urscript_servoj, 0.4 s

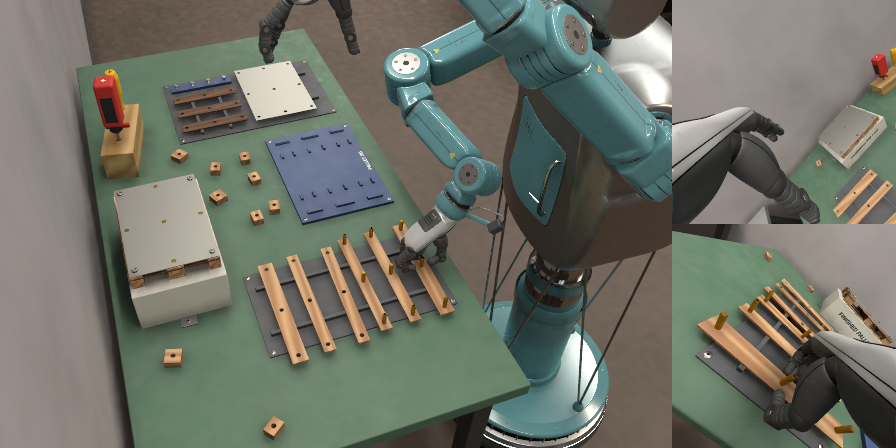R joints 85 -5 -103 101 39 -89 103, 397 114 7, 0 0 -100, 99 15 0, 14, tips 17 25 107, 18 65 108, 6 43 73. L joints 139 -3 -60 11 60 -96 13, 606 144 535, 7 0 -100, -100 0 -7, 96, tips 15 12 123, 21 -106 124, 4 -106 125. Torso joints 289. Base. Camera 732 961 1016, -14 -70 -70, -98 19 0
servoj([1.4818, -0.0914, -1.7911, 1.7631, 0.6733, -1.5607, 1.8021]) # right
rq_move(217) # right
set_thumb([0.017, 0.025, 0.107]) # right
set_index([0.018, 0.065, 0.108]) # right
set_middle([0.006, 0.043, 0.073]) # right
servoj([2.4243, -0.0572, -1.0430, 0.1992, 1.0506, -1.6677, 0.2261]) # left
rq_move(0) # left
set_thumb([0.015, 0.012, 0.123]) # left
set_index([0.021, -0.106, 0.124]) # left
set_middle([0.004, -0.106, 0.125]) # left
set_torso([0.289])
set_base([0.000, 0.000, 0.0000])

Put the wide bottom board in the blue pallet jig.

servoj([1.4565, 0.0722, -1.6728, 1.9517, 0.6499, -1.6577, 1.7249]) # right
rq_move(255) # right
set_thumb([0.017, 0.030, 0.105]) # right
set_index([0.019, 0.059, 0.106]) # right
set_middle([0.006, 0.043, 0.069]) # right
servoj([2.4250, -0.0587, -1.0432, 0.1979, 1.0504, -1.6673, 0.2261]) # left
